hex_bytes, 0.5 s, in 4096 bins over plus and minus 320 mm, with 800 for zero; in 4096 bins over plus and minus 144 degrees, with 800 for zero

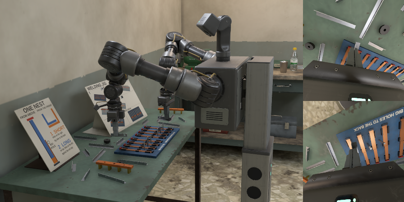R 65 565 1881, 0 100 1, -45 1 -89, 0. L -188 565 1635, 0 100 0, 14 0 99, 0. Base. Camera 655, -1 24 97, 100 3 0

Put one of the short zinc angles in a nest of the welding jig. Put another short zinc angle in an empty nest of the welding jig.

8038718638007FC7BBFF46CB890802801801B1AFFF8018007FF
